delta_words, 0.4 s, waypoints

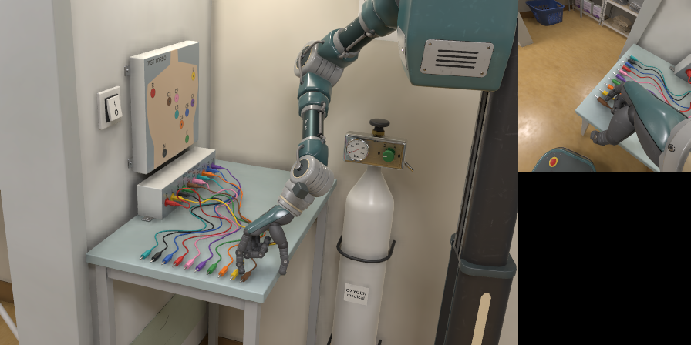R 34 634 1093, 4 94 -35, -99 9 11, 48, tips 15 4 124, 15 90 125, 6 43 74, -10 40 66, -22 39 60. Base. Camera 656, 2 36 93, 100 -4 0

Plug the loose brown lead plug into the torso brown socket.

R right 1 close 9t500503496i500497496m500500501r500500501l501500500
